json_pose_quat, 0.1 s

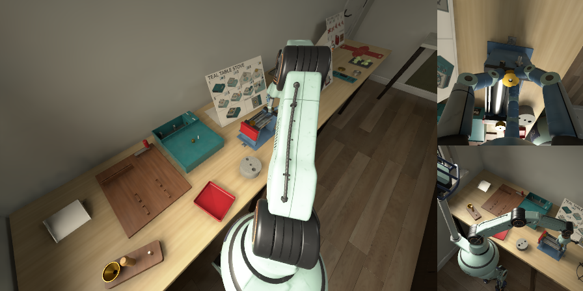R 345 -534 146, -1 -1 -100, -94 35 1, 20, tips 0 -18 145, 17 6 145, -10 14 145. Base. Camera 25 158 700, 46 -43 -78, -69 -73 0
{"arm": {"position": [0.345, -0.534, 0.146], "rotation": [0.005, 0.569, -0.822, 0.000], "gripper": 0.020, "thumb": [0.000, -0.018, 0.145], "index": [0.017, 0.006, 0.145], "middle": [-0.010, 0.014, 0.145]}, "base": [0.000, 0.000, 0.000]}

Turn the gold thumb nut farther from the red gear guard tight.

{"arm": {"rotation": [0.004, 0.588, -0.809, -0.001], "gripper": 0.005, "thumb": [0.000, 0.005, 0.132], "index": [-0.016, 0.000, 0.125], "middle": [0.010, -0.016, 0.123]}}
